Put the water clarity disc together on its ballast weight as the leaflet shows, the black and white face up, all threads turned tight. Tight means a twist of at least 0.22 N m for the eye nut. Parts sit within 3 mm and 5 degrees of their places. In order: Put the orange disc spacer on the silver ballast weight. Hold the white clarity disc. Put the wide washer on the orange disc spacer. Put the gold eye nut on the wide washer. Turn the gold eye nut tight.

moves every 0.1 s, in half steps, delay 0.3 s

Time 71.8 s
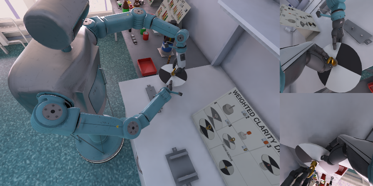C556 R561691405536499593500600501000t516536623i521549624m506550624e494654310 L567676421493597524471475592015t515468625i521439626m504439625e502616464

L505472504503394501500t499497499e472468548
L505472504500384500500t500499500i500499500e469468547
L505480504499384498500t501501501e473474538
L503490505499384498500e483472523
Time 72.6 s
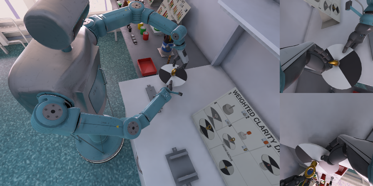C556 R561691405536499593500600501000t516536623i521549624m506550624e494654310 L567670422478597512414475543014t515468625i521439626m504439625e499610468

Rt506532484m499490494 L496500505499378498500
L495498503499378498500
Rm500492495 L494500501500378500500e531496448
Rm502496498 L496502500500378500500
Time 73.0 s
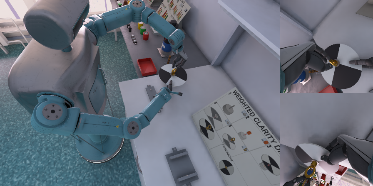C556 R561691405536499593500600501000t516536623i521549624m506550624e494654310 L567670422477597491411475463014t515468625i521439626m504439625e500606466

L495500498500378500500
Ri497476485m501494497 L492502498500378500500e526512444
Rt505531485m501492496 L494502497501394502500
L496506497501418502500
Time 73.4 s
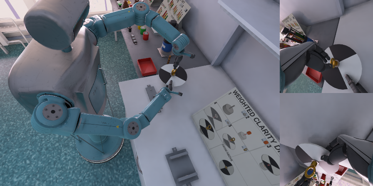C556 R561691405536499593500600501000t516536623i521549624m504550624e494654310 L567670422493597476472475407014t515468625i521439626m504439625e506606457

L499506498500450500500
L500504500500478500500
hold
Rm500491495
